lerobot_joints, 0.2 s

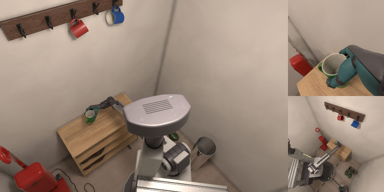R joints -44 68 291 68 -61 -35, 464 668 794, -72 34 -61, 42 91 0, 73, tips 14 3 123, 21 95 122, 4 87 123, -13 88 120, -28 88 104. Torso joints 687. Camera -368 244 2267, 61 -1 -79, 10 -99 9
{"j1.pos": -43.5, "j2.pos": 68.5, "j3.pos": 290.8, "j4.pos": 68.2, "j5.pos": -61.2, "j6.pos": -34.9, "grip.pos": 78, "thumb_x.pos": 13.8, "thumb_y.pos": 2.7, "thumb_z.pos": 122.7, "index_x.pos": 21.1, "index_y.pos": 94.7, "index_z.pos": 121.6, "middle_x.pos": 4.2, "middle_y.pos": 86.8, "middle_z.pos": 123.1, "ring_x.pos": -12.8, "ring_y.pos": 88.1, "ring_z.pos": 119.5, "little_x.pos": -27.9, "little_y.pos": 88.3, "little_z.pos": 104.4, "t1.pos": 687.0}

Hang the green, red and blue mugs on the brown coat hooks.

{"j1.pos": -43.5, "j2.pos": 68.0, "j3.pos": 293.6, "j4.pos": 68.4, "j5.pos": -61.0, "j6.pos": -35.4, "grip.pos": 62, "thumb_x.pos": 18.8, "thumb_y.pos": 44.7, "thumb_z.pos": 113.7, "index_x.pos": 21.1, "index_y.pos": 80.7, "index_z.pos": 123.6, "middle_x.pos": 3.8, "middle_y.pos": 72.5, "middle_z.pos": 121.1, "ring_x.pos": -12.6, "ring_y.pos": 83.7, "ring_z.pos": 119.6, "little_x.pos": -27.9, "little_y.pos": 88.2, "little_z.pos": 104.5, "t1.pos": 705.4}
